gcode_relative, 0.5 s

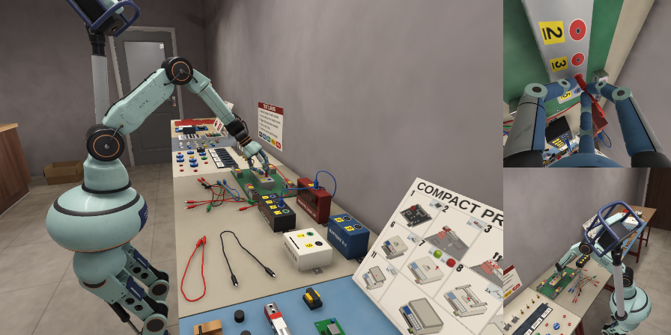R 621 85 80, 51 -29 -81, 70 -40 59, 14, tips 0 -26 146, 8 3 144, -9 3 145. Base. Camera 242 -1034 499, 25 91 -33, 96 -27 -1

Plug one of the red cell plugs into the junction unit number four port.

G91 G1 X-1.5 Y-0.2 Z-17.1 A0.0 B0.0 C0.0 S0.5
